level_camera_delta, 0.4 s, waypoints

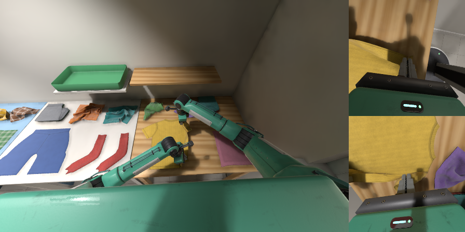R 50 676 472, 2 100 0, -9 0 100, 2. L 66 730 244, 42 91 3, 5 1 -100, 3. Base. Head -3 52. Camera 791, 0 79 62, 100 0 0

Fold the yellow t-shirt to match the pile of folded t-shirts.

R454520497499482492502 L478507499501500484497 B500500500
